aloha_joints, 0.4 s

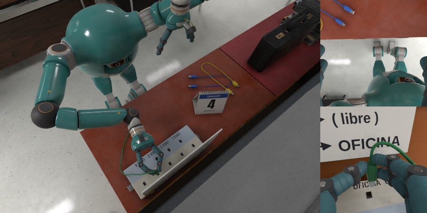R joints 130 57 -101 106 10 -79 -161, 737 -130 109, 99 -12 -11, -12 -99 3, 6, tips 0 -16 145, 12 6 145, -12 9 146. L joints 169 72 -84 94 -47 115 -23, 405 171 304, 0 0 -100, 0 -100 0, 126, tips 0 75 145, 12 -74 147, -12 -74 147. Torso joints 273. Base. Camera 839 -189 844, -38 27 -89, 54 84 2
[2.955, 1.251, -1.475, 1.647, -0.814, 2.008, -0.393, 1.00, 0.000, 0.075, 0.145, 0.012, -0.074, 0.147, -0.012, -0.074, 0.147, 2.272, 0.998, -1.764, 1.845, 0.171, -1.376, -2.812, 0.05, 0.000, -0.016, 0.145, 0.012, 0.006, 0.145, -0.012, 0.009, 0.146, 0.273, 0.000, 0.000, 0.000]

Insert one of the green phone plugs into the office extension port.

[2.955, 1.251, -1.475, 1.647, -0.814, 2.008, -0.393, 1.00, 0.000, 0.075, 0.145, 0.012, -0.074, 0.147, -0.012, -0.074, 0.147, 2.244, 0.972, -1.775, 1.830, 0.136, -1.382, -2.792, 0.00, 0.000, 0.005, 0.136, 0.012, -0.006, 0.139, -0.012, -0.007, 0.139, 0.273, 0.000, 0.000, 0.000]
